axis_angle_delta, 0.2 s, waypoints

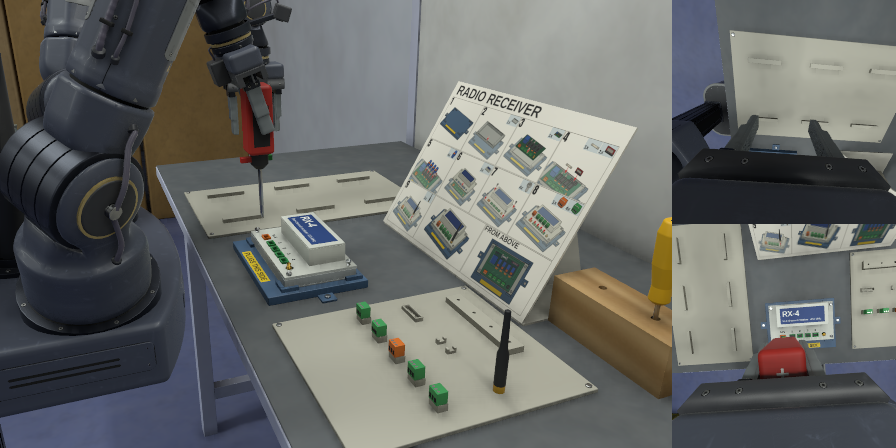R 337 79 229, 31 0 -95, 1 -100 0, 42. L 393 327 166, 0 0 -100, 100 -1 0, 72. Base. Camera 82 -869 443, 35 86 -37, 93 -37 0

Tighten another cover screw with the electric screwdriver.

right position: 0.0 3.6 -0.6; rotation: 0.60 -0.20 -0.78 0.6; gripper: 3.2
left position: 0.0 0.0 -0.1
base: 0.0 0.0 0.0
